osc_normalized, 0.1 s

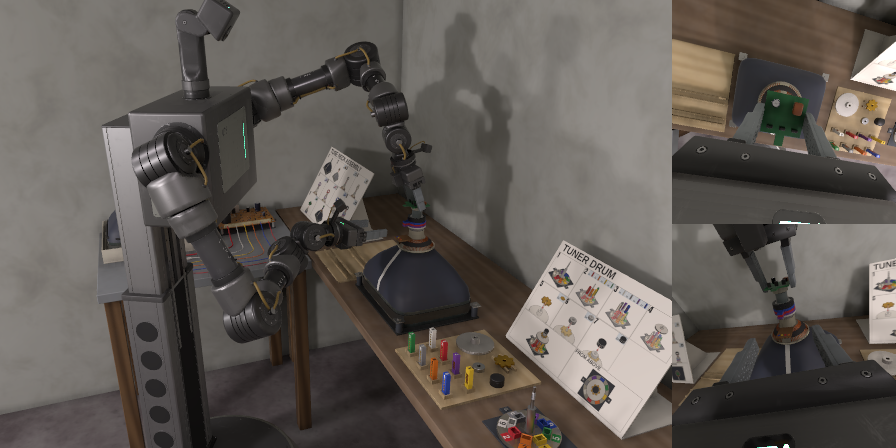R 461 134 1026, 74 66 -14, 67 -74 0, 75. L 574 234 1069, 28 15 -95, 47 -88 0, 53. Base. Camera 598 -1378 1650, -15 92 -37, 99 15 -1

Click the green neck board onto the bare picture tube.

[0.000, 0.000, 0.000, 0.000, 0.000, 0.000, -0.36, 0.000, 0.000, 0.000, 0.000, 0.000, 0.000, 0.21, 0.000, 0.000, 0.000]
